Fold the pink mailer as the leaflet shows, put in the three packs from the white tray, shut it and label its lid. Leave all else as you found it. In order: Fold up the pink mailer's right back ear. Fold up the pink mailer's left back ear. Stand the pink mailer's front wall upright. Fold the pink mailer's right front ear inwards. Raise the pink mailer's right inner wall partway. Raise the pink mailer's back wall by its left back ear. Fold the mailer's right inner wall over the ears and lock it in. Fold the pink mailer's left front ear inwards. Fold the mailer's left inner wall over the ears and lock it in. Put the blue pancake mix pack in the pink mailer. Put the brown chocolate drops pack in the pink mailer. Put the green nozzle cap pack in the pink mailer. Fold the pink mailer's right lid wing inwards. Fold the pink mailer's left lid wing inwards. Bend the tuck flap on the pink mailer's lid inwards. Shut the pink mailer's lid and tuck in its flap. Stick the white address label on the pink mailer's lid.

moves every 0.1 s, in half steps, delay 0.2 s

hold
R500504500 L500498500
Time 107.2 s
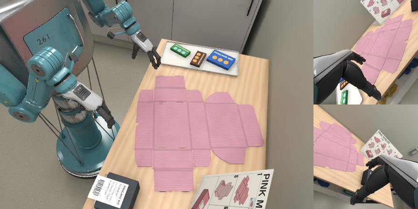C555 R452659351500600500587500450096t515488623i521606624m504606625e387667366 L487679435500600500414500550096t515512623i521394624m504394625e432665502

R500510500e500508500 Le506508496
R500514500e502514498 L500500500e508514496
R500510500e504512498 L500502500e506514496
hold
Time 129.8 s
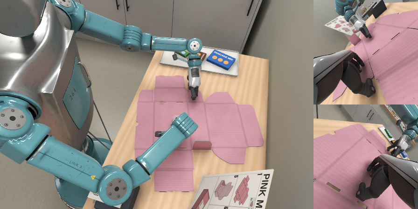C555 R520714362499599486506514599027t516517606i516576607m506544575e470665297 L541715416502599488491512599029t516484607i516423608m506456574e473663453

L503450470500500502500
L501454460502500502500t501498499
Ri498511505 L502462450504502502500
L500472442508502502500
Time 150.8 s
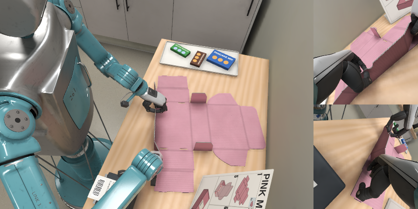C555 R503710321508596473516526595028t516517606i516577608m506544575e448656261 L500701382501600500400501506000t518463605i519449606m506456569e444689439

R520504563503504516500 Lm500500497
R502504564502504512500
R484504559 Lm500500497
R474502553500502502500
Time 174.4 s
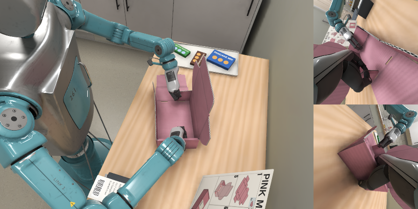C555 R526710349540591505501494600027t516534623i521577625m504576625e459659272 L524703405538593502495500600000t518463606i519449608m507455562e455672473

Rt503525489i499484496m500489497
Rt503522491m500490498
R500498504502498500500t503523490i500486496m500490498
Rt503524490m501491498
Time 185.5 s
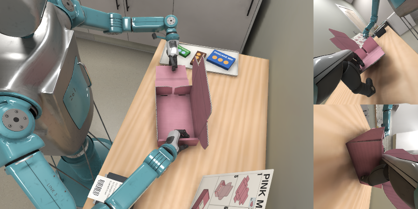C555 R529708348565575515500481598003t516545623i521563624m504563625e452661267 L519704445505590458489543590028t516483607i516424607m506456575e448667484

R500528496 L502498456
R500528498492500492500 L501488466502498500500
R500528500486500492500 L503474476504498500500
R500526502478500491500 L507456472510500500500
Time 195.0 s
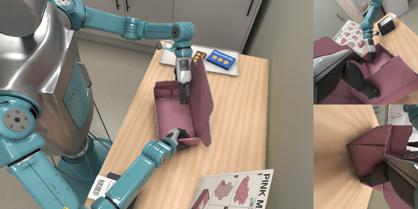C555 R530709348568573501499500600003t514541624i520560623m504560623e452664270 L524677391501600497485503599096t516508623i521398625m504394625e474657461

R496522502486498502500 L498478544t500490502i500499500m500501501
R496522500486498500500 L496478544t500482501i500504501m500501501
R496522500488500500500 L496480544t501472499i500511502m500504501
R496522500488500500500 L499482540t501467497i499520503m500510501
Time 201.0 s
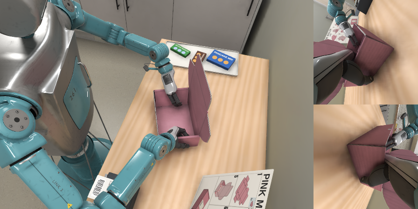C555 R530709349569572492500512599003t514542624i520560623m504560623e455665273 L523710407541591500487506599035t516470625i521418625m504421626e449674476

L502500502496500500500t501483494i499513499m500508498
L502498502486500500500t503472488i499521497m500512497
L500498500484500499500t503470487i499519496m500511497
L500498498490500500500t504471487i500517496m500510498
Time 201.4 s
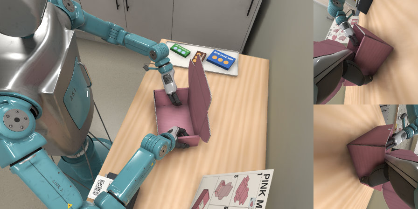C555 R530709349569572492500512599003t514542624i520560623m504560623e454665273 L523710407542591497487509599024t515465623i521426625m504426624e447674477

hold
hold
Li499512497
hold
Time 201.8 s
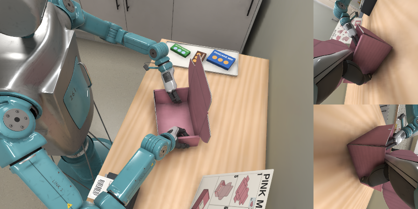C555 R530709349569572492499512599003t514542624i520560623m504560623e454665273 L523710408542591494487513598015t515462622i521432624m504431624e446674478

L500498490494500500500
L500496490488500498500i500509497
L500496492488502498500
hold
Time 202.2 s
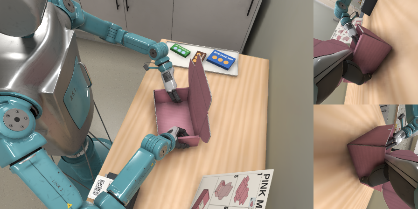C555 R530709349569572492499512599003t514542624i520560623m504560623e454665273 L523710408542590491486516598013t515461622i521433624m504432624e445674479

hold
hold
L500496490494500500500
L500496490490500498500
hold
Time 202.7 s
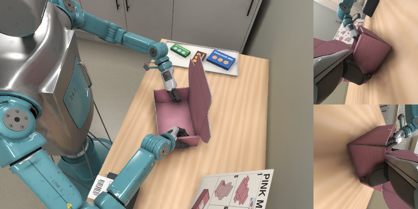C555 R530709349569572492499511599003t514542624i520560623m504560623e454665273 L523709408543590489487518598013t515461622i521434624m504432624e445674479

hold
L500496490
hold
hold
L500500486510502502500
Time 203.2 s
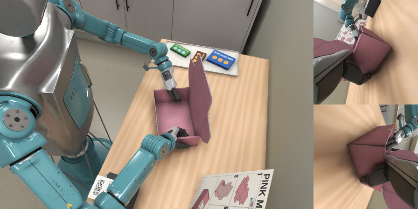C555 R530709349569572492499511599003t514542624i520560623m504560623e454665273 L523709408543589487487521597012t515460622i521434624m504432624e444674479

L501502484522502503500t504476489
L501500484516500503500
hold
L500498488500502500500m500503499
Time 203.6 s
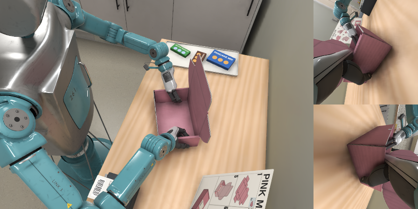C555 R530709349569572492499512599003t514542624i520560623m504560623e454665273 L523710408542591496486510599012t516460622i521434623m504433624e447674478

hold
hold
L498496490484500499500
L498494492474500497500
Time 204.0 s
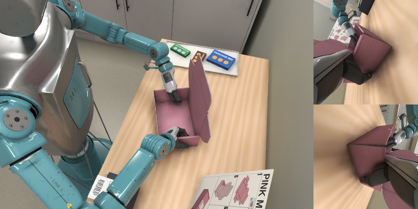C555 R530709349569572492499512599003t514542624i520560623m504560623e454665273 L523710408542591497487510599011t516460622i521435623m504433623e447674478

L498496492478500497500t503476488
hold
hold
Lt504477489
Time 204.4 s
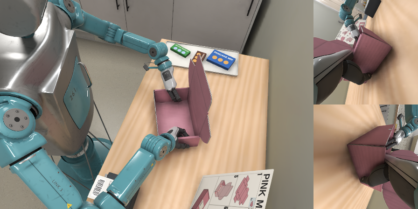C555 R530709349569572492499511599003t514542624i520560623m504560623e454665273 L523709408543589486486521597011t515460622i521435623m504433624e444674479

hold
L500498488504502500500
L501500484516502503500
L501500482526502503500t504473488i500511497m500507498
L501502482528502503500
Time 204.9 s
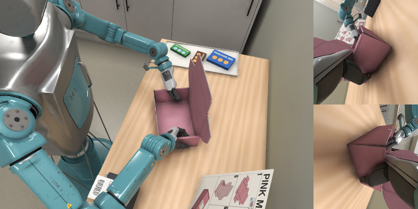C555 R530709349569572492499512599003t514542624i520560623m504560623e454665273 L523710408542590491486516598011t515460622i521435623m504433624e446674479

L501502484522500503500
Lt503472486i499508497
L500498486502502500500m500503499
L500498486500502500500
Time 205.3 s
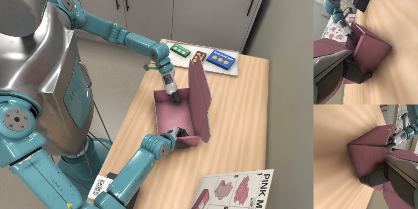C555 R530709349569572492500512599003t514542624i520560623m504560623e454665273 L523710408540591506486500599006t516459623i521439623m504437623e450673476

hold
hold
L500498492492502500500
L500498500486502500500
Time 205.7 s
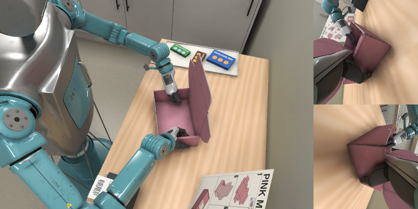C555 R530709349569572492500512599003t514542624i520560623m504560623e454665273 L523710408540591506486499599006t516459623i520439622m504437623e450673476

L500498502486500500500
L500498500488500498500t503474487i500510497m501505499
L500498498m501507499
Lm500507498
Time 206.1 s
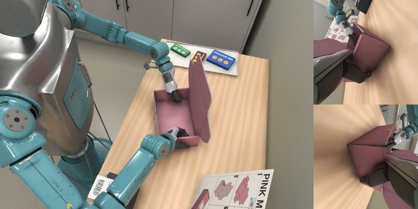C555 R530709349569572492500512599003t514542624i520560623m504560623e454665273 L523710409541591499487507599004t516456622i520437623m504436623e448673478

Li500512496m500508497
hold
hold
L504500496502500488500t501481491i500507498m500505498
L504500494507500476500t501485494i500504499m500504499
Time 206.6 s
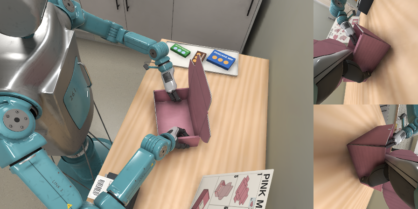C555 R530709349569572492500512599003t514542624i520560623m504560623e454665273 L523710409541591498487508599004t516456622i521438623m504436624e447673478

L504500494511502470500t500488495i500502499m500502499
L508500492511502468500t499489496i500501500m500501500
L508502492511502468500t497491497i500499501
L506508492509502470500t496491497
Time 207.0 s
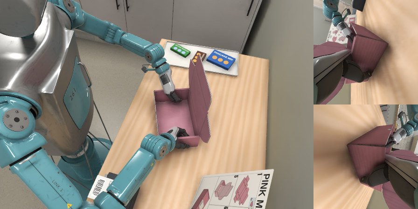C555 R530709349569572492500512599003t514542624i520560623m504560623e454665273 L524709409556582504488503599006t518457623i521437623m504436624e444675479

L502520492507502478500t496492497i500499500m500499500
L500530494t499490496m500499500
L500536496
L500538498t500489496
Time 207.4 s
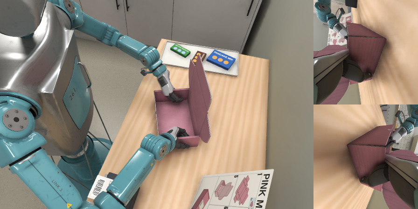C555 R530709349569571491500512599003t514542624i520560623m504560623e454665273 L525709408566575507488501599009t517460624i521436624m504436624e442677478

L502538500t500489496
hold
R504504500500500500500 L504504500500500500500
hold
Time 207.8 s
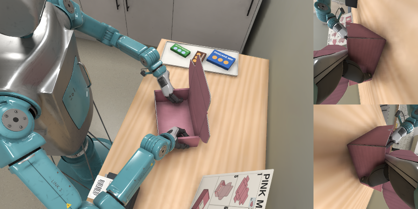C555 R529709348569571491500512599003t514542624i520560623m504560623e454665273 L525709408565575507488501599010t515461624i521436624m504436624e442677478

hold
hold
Lt501490497
hold
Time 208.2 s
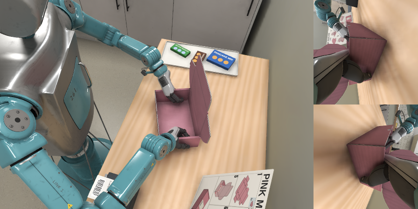C555 R530708348569571491500512599003t514542624i521560623m504560623e455665273 L526709408564576508488501599009t515460624i521436624m504436624e443677478

hold
R496514502498498502500t504529486i500490497m500494498 L498522498500502492500
R494522502t503524489i500493498m500496499 L496536498502504488500
R494524502t502520492i500496499m500497500 L494540500
Rt502518493i500497499m500498499 L494538500
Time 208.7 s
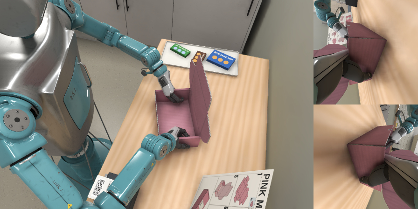C555 R530709348569571491500512599004t514542624i521560623m504560624e455665273 L526709408567574507487501599010t516460624i521436624m504436624e441677477

R494522502498498502500t503516494i500499500m500499500 L496530500
Rt504515495 L498522500
R496520502t504514495i500499500 L498520500
Rt504513496i500499500m500499500
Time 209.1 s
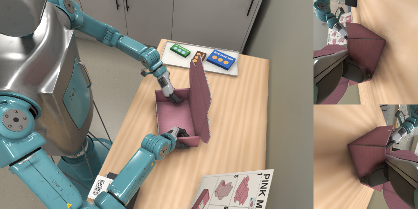C555 R530709348569572491500512599005t513541624i521561623m504561624e455665273 L525709408565575507488501599010t515461624i521436624m504436624e442677477

Ri500500499
Rt504512496i500501500
Rm501500500
hold
hold
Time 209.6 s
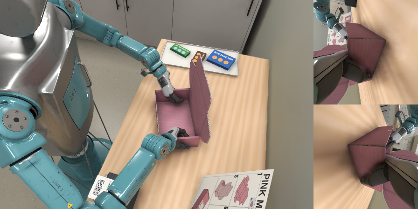C555 R530709348568573491499513599007t512541624i521563624m505562624e455665273 L526709408566575508488500599010t515461624i521436624m504436624e442677478

Rt504511496
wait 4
R504510504514492500500t504513496i500499500m499499499 L502514498500504492500t501488496m500501500
R508504504526488501500 L506508496500508492500t501487495i500501500
R498502500520496499500t504515495i500498500 L506506494500512492500
R482504495510504498500 L500506492500514492500t500486495
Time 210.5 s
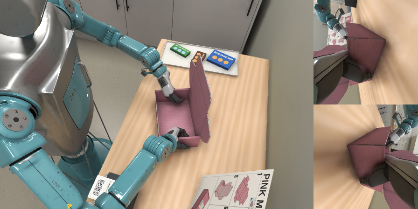C555 R530709349567574500496504600008t514538625i521562624m504561624e455663271 L526709408566574507490500599010t516461625i521436624m504436624e443676478

R474504495504508498500 L498506490500514494500
R472504497502506498500 L496506492498512494500
R482504501502502498500 L496506494
L496508496498506496500
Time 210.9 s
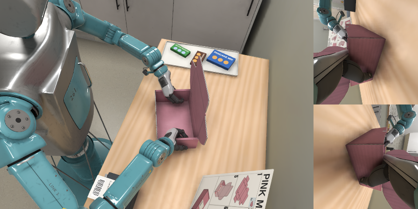C555 R526708347568574498502501600007t514538625i521561624m504561624e450665269 L526708406568573503497500600010t517461625i521437624m504436624e444675479

hold
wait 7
B500501499
B500508490
B501521474
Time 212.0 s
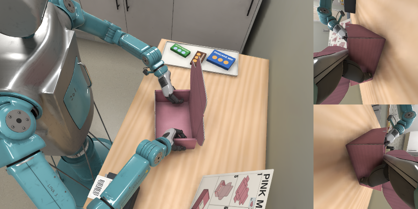C555 R526708347568574497503501600007t514538625i521561624m504561624e450665269 L526708406568573502497500600010t517461625i521437624m504436624e444674479

B502535457
B504546445
B505551439
B504550439
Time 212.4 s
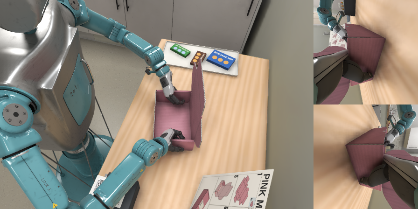C555 R523708346567574491513501599007t515539625i521561624m504561624e437665278 L528708405568573496507500600010t518461625i521437624m504436624e457674487

B503543446
B503533458
B502519475
hold
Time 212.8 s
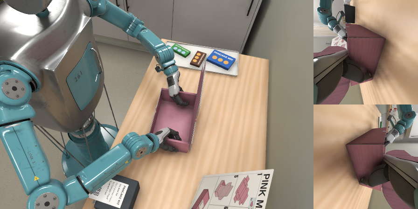C555 R518708345564574479530501595007t515538625i521561624m504561624e423665292 L534708402566573484524500597010t518461625i521437624m504436624e477674495

hold
hold
hold
hold
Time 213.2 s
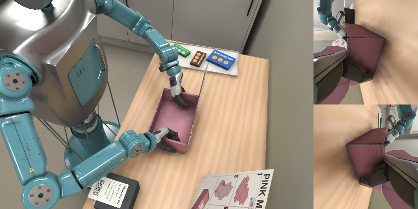C555 R517708345564574477532501595007t515539625i521561624m504561624e422666293 L535708401566573482527500596010t518461625i521437624m504436624e479674495

hold
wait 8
R502504502502496498500t501507498 L498506496t498493498i500496502m500495501
R504504502t500499500 L500506496t497518503i500482504m500479503
R504504502502494496500i500501500m500501500 Lt497543501i500463502m500466503
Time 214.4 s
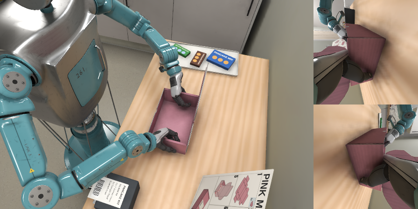C555 R517708345564574477532501595007t515539625i521561624m504561624e422665293 L535708401565573482527500596010t518461625i521437624m504436624e479674495

R504504502t500499500i500502500m500502500 L502506500t499544499i500463498m500464500
R504504498502496498500t500499499i500503500m500503500 L504506502t500535495m500478498
R504500498504496500500t499499499i500504500m500504500 L502500502500500500500t500517496m500489497
R498474498506498512500t499488499i500511501m500510501 L496470504504498512500m500496499
